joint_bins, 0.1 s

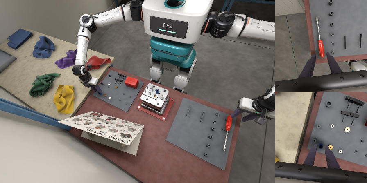R joints 93 53 -115 75 -82 69 11, 523 -396 55, 0 0 -100, -17 99 0, 32. L joints 76 94 -84 107 89 -83 -165, 342 507 122, 0 0 -100, 5 -100 0, 44. Torso joints 379. Base. Camera 724 209 866, -35 -34 -88, -47 87 -15

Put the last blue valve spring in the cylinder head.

126 127 128 125 128 127 127 65 128 128 128 128 128 128 128 87 128 128 128 128
